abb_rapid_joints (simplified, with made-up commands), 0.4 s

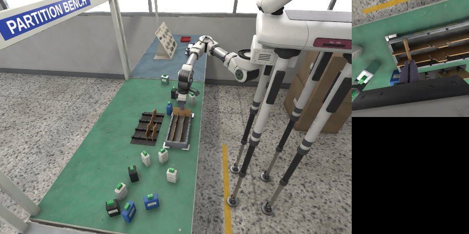R joints 44 99 -94 133 -90 80 -99, 580 133 109, 7 1 -100, -14 99 0, 2. Torso joints 650. Base. Camera 320 1067 852, 24 -73 -64, -96 -29 -2
MoveAbsJ [44.4,99.4,-93.8,133.2,-89.5,80.1,-99.2], v10, fine, tool0;
g_MoveTo 2.1;
Set_torso [650.1];
Set_base [0.0,0.0,0.0];

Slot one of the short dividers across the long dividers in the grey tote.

MoveAbsJ [42.7,97.1,-97.4,129.8,-89.6,79.9,-101.4], v80, fine, tool0;
g_MoveTo 0.2;
Set_base [-0.2,-0.1,0.0];
